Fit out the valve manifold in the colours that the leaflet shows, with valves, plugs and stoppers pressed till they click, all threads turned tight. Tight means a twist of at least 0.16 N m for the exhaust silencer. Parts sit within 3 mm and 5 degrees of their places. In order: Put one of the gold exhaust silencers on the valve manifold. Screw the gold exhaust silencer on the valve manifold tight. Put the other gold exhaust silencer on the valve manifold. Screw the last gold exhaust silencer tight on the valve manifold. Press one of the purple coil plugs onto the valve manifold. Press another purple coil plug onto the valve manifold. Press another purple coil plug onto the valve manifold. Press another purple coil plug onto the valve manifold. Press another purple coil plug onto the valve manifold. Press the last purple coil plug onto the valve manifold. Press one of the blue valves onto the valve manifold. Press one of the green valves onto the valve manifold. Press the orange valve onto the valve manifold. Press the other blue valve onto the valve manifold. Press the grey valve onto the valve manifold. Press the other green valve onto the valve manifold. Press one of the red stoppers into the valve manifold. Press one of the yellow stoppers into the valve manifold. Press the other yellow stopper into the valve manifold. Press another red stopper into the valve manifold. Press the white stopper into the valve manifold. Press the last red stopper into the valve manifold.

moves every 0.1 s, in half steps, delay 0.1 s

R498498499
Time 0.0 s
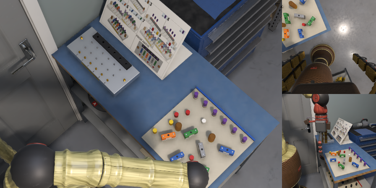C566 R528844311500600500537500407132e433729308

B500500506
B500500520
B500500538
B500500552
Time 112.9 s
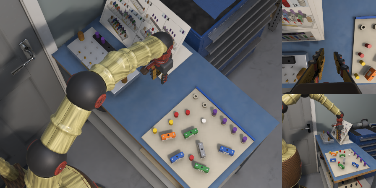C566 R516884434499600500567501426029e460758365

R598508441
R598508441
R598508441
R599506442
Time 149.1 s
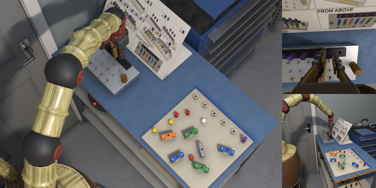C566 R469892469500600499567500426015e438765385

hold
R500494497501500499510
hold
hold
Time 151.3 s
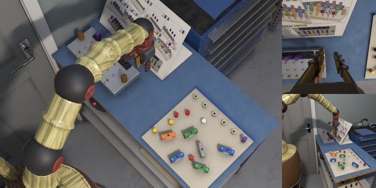C566 R499881446500600500567500426029e451756369

R590504428
R590504428
R592504430
R592502430
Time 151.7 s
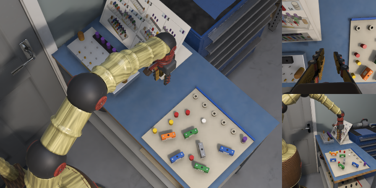C566 R519882431500600500567500426029e460757363

R590504428
R587506428
R589506430
R590504431
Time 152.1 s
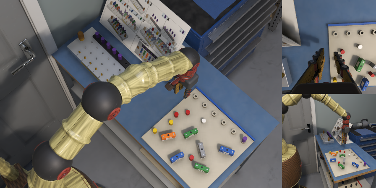C566 R536884419499600500567501426029e468759359

R590506428
R590506428
R590506428
R587508428
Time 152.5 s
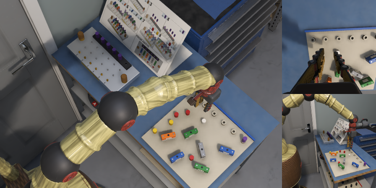C566 R555886404500600500567501426029e478764353

R589508430
R589508430
R587508431
R580508436
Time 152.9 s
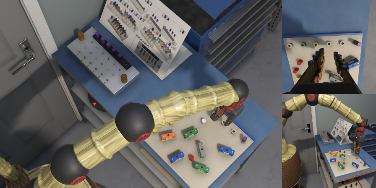C566 R575888390499600500567501426029e489772347

R571508443
R555506453
R542504465
R525500480
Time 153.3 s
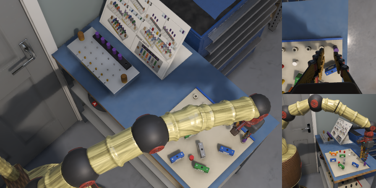C566 R591890378499600500567501426029e499781342

R512498490
hold
R499496499
R497496500
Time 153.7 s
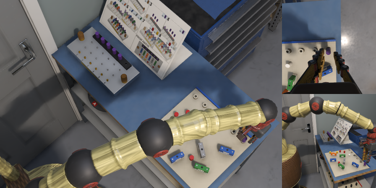C566 R595891374500600500567500426029e501783341

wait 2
R497496500
R496496502
R494496503
R494496503
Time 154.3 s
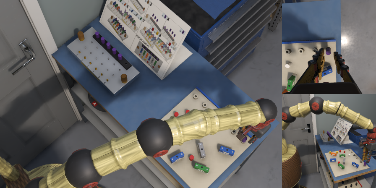C566 R595891375500600500567500426029e501783341

hold
hold
R497514500
R496528502
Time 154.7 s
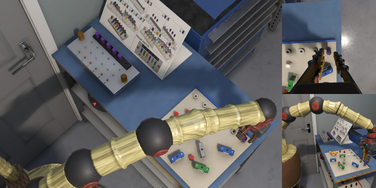C566 R595892375500600500567500426029e501784341

R496530502
R497518500
R497512500
R496508499
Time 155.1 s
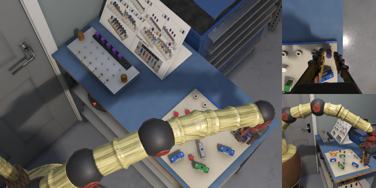C566 R595898375500600500567500426029e502786342

R497504500
hold
R497496500
R497494500500500500471
hold
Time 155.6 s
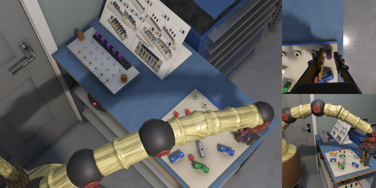C566 R595899375500600500567500426029e503787342

hold
hold
hold
hold
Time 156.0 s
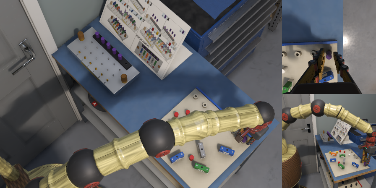C566 R595899375500600500567500426022e503787342

hold
hold
hold
hold
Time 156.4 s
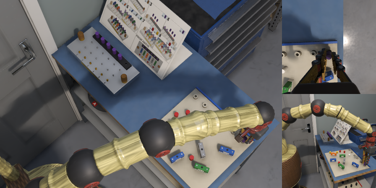C566 R595899375500600500567500426015e503787342

hold
hold
R494476500
R490456504
R472440518
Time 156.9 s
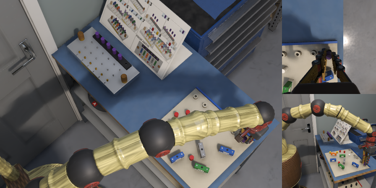C566 R594896375500600500567500426015e501784342

R449442534
R426452551
R414468562
R407480566
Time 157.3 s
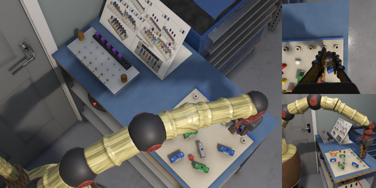C566 R583886383501600500567500426015e491773345

R407482566
R408484565
R408484565
R407486563
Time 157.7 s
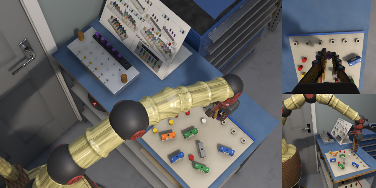C566 R566883396501600500567499426015e483766349

R408486565
R408486565
R408486565
R407486563
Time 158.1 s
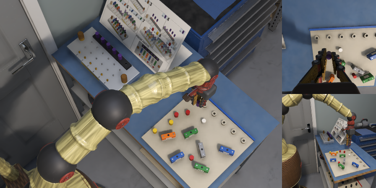C566 R547881410501600500567499426015e472760355

R407486563
R410486563
R410488563
R410488563
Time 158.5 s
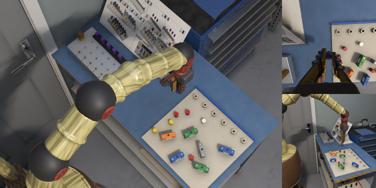C566 R525878426501600500567499426015e459755361

R410488563
R410488563
R407488563
R407488563
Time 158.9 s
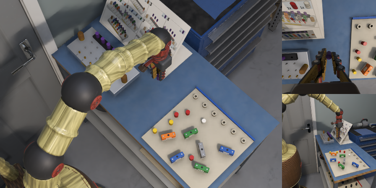C566 R505877440501600499567499426015e450754366

R410490563
R410494563
R411498562
R422516553
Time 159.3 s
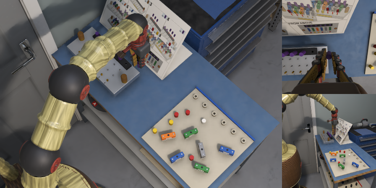C566 R486876454501600499567499426015e442755373

R440536540
R467548521
R487544507
R497532497
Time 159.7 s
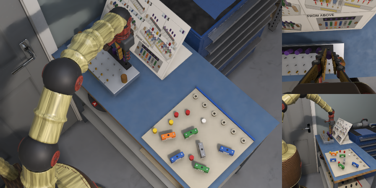C566 R475883462501600499567499426015e439759378

R500516497
hold
hold
hold
